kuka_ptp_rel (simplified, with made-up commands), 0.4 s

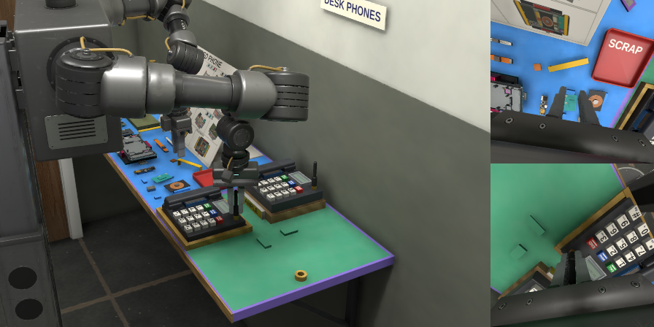R joints 82 7 -112 106 -70 -14 115, 405 -62 65, 0 0 -100, -96 28 0, 12. L joints 87 41 -124 134 -63 -26 8, 331 279 78, 0 0 -100, 19 -98 0, 24. Torso joints 812. Base. Camera 28 -1367 881, 26 85 -45, 96 -30 0

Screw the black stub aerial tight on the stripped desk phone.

R: PTP_REL {A1 -1.25, A2 0.28, A3 1.88, A4 -0.75, A5 -2.12, A6 -0.19, A7 27.20}
R: GRIP(0.4)
L: PTP_REL {A1 -0.03, A2 -0.02, A3 0.01, A4 -0.07, A5 0.01, A6 0.03, A7 -0.05}
